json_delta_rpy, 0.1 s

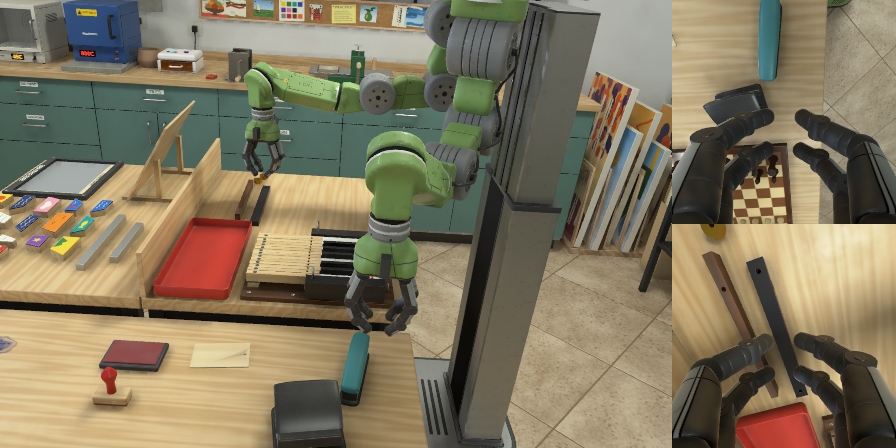R 549 -182 108, -2 1 -100, -96 28 2, 18, tips 18 -17 147, 18 17 147, -18 17 147, -18 -17 147. L 264 585 172, 0 0 -100, -100 10 0, 18, tips 19 17 147, 18 -17 146, -18 -17 146, -18 17 146. Base. Camera 345 1278 677, -1 -90 -45, -100 -2 6

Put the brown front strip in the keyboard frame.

{"right": {"position": {"x": 15.2, "y": -15.7, "z": -15.4}, "rotation": {"roll": -0.1, "pitch": 0.1, "yaw": 4.3}}}
